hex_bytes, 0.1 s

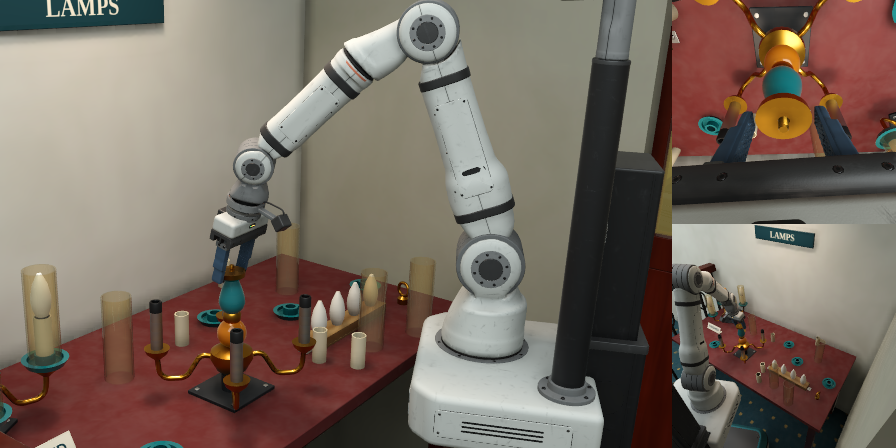R -175 557 1446, -21 97 13, -51 1 -86, 61. Camera 809, 1 30 95, 100 -4 0

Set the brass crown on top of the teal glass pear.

8047FF7FC8007F8800644
